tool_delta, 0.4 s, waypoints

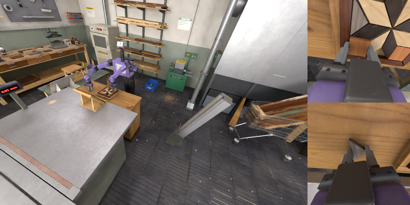R -931 1089 1528, 0 100 0, 99 0 -11, 37. L -557 1062 1532, 0 100 0, -92 0 39, 53. Base. Camera 1115, 6 64 77, 100 -10 0

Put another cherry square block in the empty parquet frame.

R500500500500500501490 L500500500500500500515 B500500500
